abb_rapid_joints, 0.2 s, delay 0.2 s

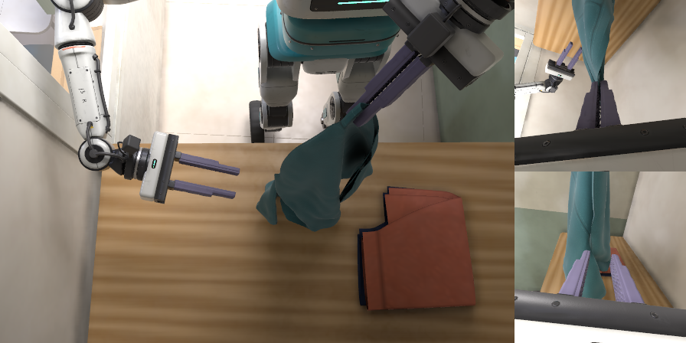R joints 108 80 -124 89 -3 67 -102, 466 -278 321, 22 95 -21, 97 -23 0, 37. L joints 160 3 -127 64 -12 69 169, 455 -88 631, 34 -51 -79, 83 56 0, 3. Torso joints 402. Base. Camera 673 -240 1193, -25 2 -97, 6 100 0
T_ROB_R: MoveAbsJ [107.9,80.0,-123.7,89.2,-2.9,66.8,-102.3], vmax, fine, tool0;
T_ROB_R: g_MoveTo 36.5;
T_ROB_L: MoveAbsJ [160.3,3.5,-126.6,63.8,-11.8,68.5,169.5], vmax, fine, tool0;
T_ROB_L: g_MoveTo 3.3;
Set_torso [401.6];
Set_base [0.0,0.0,0.0];

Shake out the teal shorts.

T_ROB_L: MoveAbsJ [159.1,3.1,-125.1,61.5,-13.2,71.0,163.8], vmax, fine, tool0;
T_ROB_L: g_MoveTo 3.2;
